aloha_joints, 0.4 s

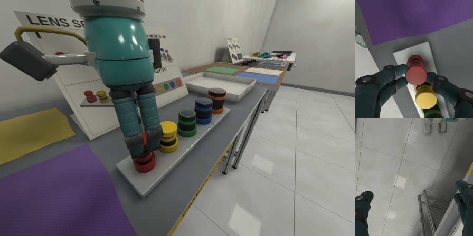R joints 82 83 -38 115 104 -108 -35, 412 -295 255, 1 0 -100, 0 100 0, 126, tips 0 -75 146, 12 74 147, -12 74 147. L joints 104 64 -91 140 -96 73 147, 306 135 81, 0 -1 -100, 67 74 0, 27, tips 0 28 146, 12 -17 146, -12 -16 147. Torso joints 447. Base. Head 20 32. Camera 189 30 210, 80 29 -53, 34 -94 0
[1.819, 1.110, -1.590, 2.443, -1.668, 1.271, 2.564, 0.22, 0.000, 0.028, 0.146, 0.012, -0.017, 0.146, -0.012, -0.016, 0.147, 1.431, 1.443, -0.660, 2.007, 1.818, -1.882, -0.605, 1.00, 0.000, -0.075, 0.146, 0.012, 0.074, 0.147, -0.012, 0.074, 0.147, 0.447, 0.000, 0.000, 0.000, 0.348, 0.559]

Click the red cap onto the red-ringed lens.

[1.802, 1.103, -1.599, 2.440, -1.694, 1.266, 2.570, 0.10, 0.000, 0.018, 0.143, 0.012, -0.010, 0.144, -0.012, -0.011, 0.145, 1.431, 1.443, -0.660, 2.007, 1.818, -1.882, -0.605, 1.00, 0.000, -0.075, 0.146, 0.012, 0.074, 0.147, -0.012, 0.074, 0.147, 0.447, 0.000, 0.000, 0.000, 0.346, 0.558]
